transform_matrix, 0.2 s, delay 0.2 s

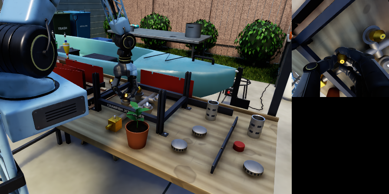R 537 151 93, 0 1 -100, 90 -43 0, 23, tips 0 -19 175, 30 5 174, 0 27 180, -30 7 174. Base. Camera -97 -614 544, 65 63 -42, 71 -71 3
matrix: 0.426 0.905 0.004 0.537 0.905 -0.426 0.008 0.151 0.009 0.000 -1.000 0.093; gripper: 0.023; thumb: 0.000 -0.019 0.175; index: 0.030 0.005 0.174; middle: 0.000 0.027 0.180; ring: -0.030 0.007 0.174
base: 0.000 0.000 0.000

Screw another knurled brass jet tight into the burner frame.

matrix: 0.967 0.254 0.000 0.538 0.253 -0.967 0.011 0.154 0.003 -0.011 -1.000 0.092; gripper: 0.008; thumb: 0.000 0.000 0.167; index: 0.030 0.004 0.173; middle: 0.000 -0.001 0.171; ring: -0.030 0.006 0.173
